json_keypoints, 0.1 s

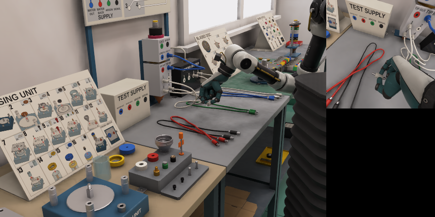R 420 -284 80, 10 41 -90, 72 -66 -22, 2, tips 18 33 107, 18 56 110, 7 45 62, -10 43 56, -22 42 51. Base. Camera 698 1011 548, -6 -94 -34, -100 8 -4
{"arm": {"points": [407.2, -333.2, 188.5, 411.6, -276.3, 82.4, 427.7, -290.9, 77.6], "thumb": [18.1, 33.2, 107.4], "index": [18.5, 56.2, 109.9], "middle": [6.8, 44.8, 62.4], "ring": [-10.4, 43.3, 56.0], "little": [-21.9, 42.0, 50.7]}, "base": [0.0, 0.0, 0.000]}

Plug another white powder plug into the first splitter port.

{"arm": {"points": [367.2, -357.2, 191.5, 377.7, -304.1, 84.0, 388.5, -320.2, 78.9], "thumb": [21.1, 58.2, 90.4], "index": [24.5, 32.2, 89.8], "middle": [6.8, 44.9, 62.4], "ring": [-10.7, 43.6, 56.0], "little": [-21.5, 42.0, 50.6]}, "base": [0.0, 0.1, 0.000]}
